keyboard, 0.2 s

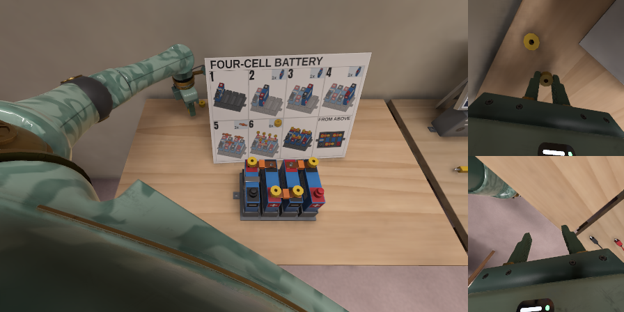R 474 421 57, 1 100 1, 58 -1 82, 60. L -163 571 560, -1 100 0, 43 0 -90, 23. Base. Camera 608, 0 85 53, 100 0 0

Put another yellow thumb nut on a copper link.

L> a6 r33 s31 e4 x22
